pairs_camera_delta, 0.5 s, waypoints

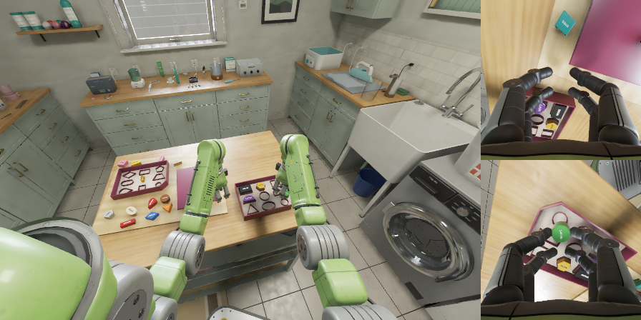R 187 133 780, 2 71 70, -69 52 -51, 25, tips 18 -20 146, 18 21 146, -18 14 145, -18 -14 145. L -92 148 782, 2 70 71, -51 -60 61, 25, tips 19 21 146, 18 -21 146, -18 -20 146, -18 21 146. Base. Head 15 45. Camera 740, -2 -71 -71

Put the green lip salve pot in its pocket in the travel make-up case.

R: position x=+0 y=+3 z=+3 rotation rx=+0.5 ry=+0.0 rz=+0.1 grip=-15 thumb thumb_x=+0 thumb_y=+5 thumb_z=-2 index index_x=+0 index_y=-8 index_z=-2 middle middle_x=+0 middle_y=+0 middle_z=+0 ring ring_x=+0 ring_y=+1 ring_z=+0 | L: position x=-158 y=+11 z=-8 rotation rx=-0.5 ry=-12.2 rz=-12.0 grip=-1 thumb thumb_x=+0 thumb_y=+0 thumb_z=+0 index index_x=+0 index_y=+0 index_z=+0 middle middle_x=+0 middle_y=+0 middle_z=+0 ring ring_x=+0 ring_y=+0 ring_z=+0 | base forward=+0 left=+0 turn_left=+0.0
